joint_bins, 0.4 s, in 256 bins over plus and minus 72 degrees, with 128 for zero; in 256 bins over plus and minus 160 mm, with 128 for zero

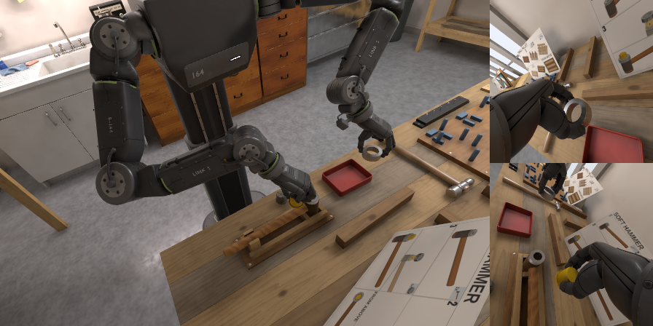R joints 34 30 -58 114 32 -70 22, 445 -14 173, 0 0 -100, 72 69 -1, 23, tips 13 22 104, 20 57 105, 5 59 105, -8 36 47, -18 35 43. L joints 98 47 -137 120 36 -72 130, 461 255 168, 0 0 -100, -81 -58 0, 41, tips 11 -11 105, 19 -65 105, 5 -64 106, -9 -36 47, -18 -35 43. Torso joints 883. Base. Camera 738 -272 688, -65 31 -70, 55 82 -15

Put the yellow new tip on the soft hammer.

129 113 123 123 118 123 133 27 128 130 127 128 127 128 128 127 128 128 128 128 128 128 128 128 128 128 128 128 128 128 83 129 129 128 128 128 128 128 128 128 128 128 128 128 128 128 128 128 128 128
